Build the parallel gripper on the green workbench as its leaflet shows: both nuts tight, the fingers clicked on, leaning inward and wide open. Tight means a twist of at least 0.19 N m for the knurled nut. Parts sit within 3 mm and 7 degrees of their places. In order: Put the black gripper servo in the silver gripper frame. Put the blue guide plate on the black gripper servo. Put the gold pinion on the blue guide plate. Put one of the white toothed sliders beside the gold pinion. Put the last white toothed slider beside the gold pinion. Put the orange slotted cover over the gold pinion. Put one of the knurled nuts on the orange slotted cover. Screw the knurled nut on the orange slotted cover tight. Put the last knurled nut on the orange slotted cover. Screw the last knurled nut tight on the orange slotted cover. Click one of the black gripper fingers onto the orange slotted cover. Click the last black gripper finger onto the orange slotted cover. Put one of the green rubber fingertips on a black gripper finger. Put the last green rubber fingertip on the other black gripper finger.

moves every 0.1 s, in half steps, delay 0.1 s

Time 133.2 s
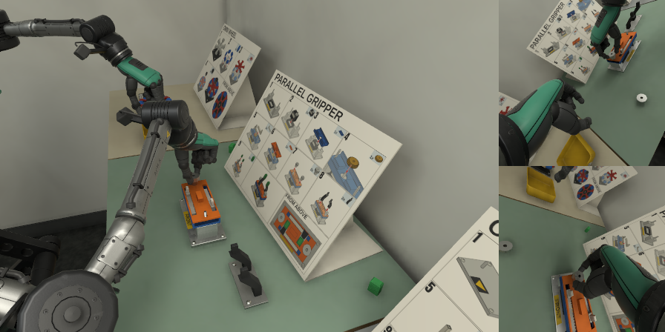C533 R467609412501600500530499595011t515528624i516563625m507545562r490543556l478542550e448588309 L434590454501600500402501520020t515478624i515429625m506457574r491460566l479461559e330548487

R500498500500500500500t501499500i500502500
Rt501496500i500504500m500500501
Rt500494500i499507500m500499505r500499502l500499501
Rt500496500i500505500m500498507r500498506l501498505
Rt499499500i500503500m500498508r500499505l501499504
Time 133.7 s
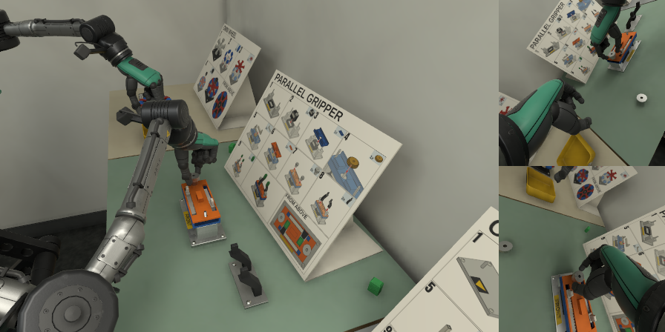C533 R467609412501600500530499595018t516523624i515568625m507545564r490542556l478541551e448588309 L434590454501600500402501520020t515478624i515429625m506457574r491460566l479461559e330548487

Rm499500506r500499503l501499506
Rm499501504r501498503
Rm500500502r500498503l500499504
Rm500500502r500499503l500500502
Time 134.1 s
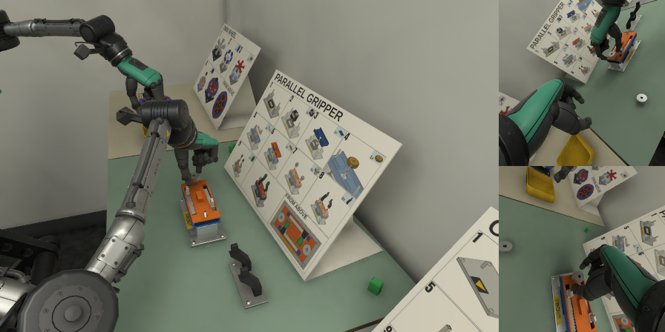C533 R467609412501600500530499595020t515522624i515571625m506543572r490540562l479539557e448588309 L434590454501600500402501520020t515478624i515429625m506457574r491460566l479461559e330548487

hold
Rt500499500i500502500
R499486498r500501501
R496470500r500501501
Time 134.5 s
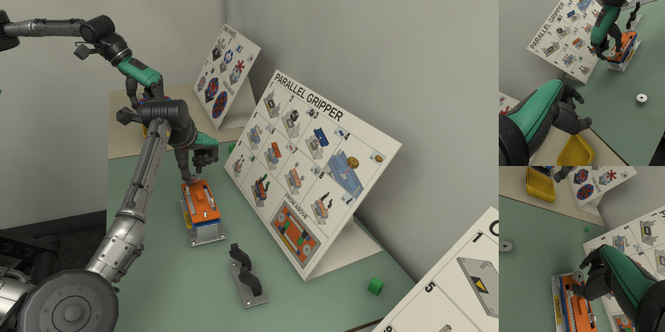C533 R467608412501600500530500595021t515521624i515572625m506543574r490539565l478539559e448588309 L434590454501600500402501520020t515478624i515429625m506457574r491460566l479461559e330548487

R475468508500492500500r500501501
R451480517500482500500
R431500523500472500500
R419518526499462503500
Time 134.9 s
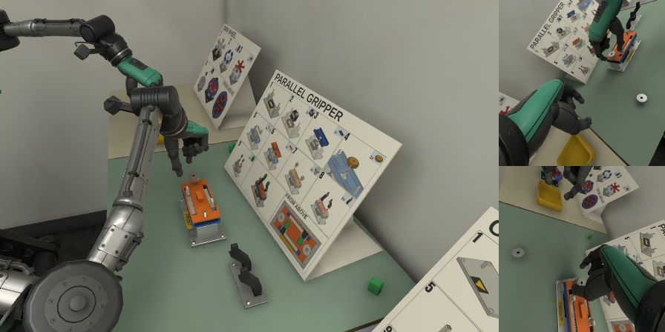C533 R460603414501600501522499598022t515521624i515573625m506543574r490540566l478539559e449587311 L434590454501600500402501520020t515478624i515429625m506457574r491460566l479461559e330548487

R417526527499456503500
R419530526500454500500
R423530524501456502500
R426530523499460503500
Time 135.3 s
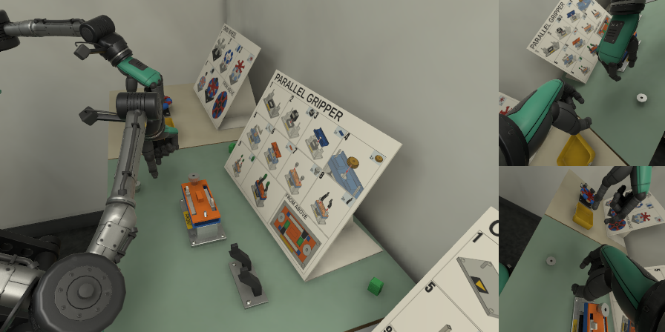C533 R442609420500600500489500599022t515521624i515573625m506543574r490540566l478539559e447590316 L434590454501600500402501520020t515478624i515429625m506457574r491460566l479461559e330548487

R436530520501468502500
R448528517500478500500
R465526510500488500500
R480522505500494500500
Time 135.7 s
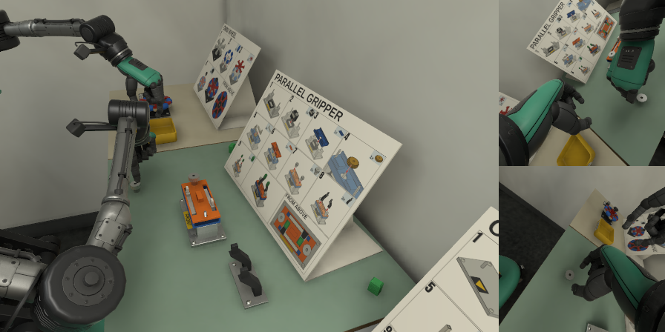C533 R429615424500600500468500595022t515521624i515573625m506543574r490540566l478539559e445593321 L434590454501600500402501520020t515478624i515429625m506457574r491460566l479461559e330548487

R492516502
hold
hold
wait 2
R500512500
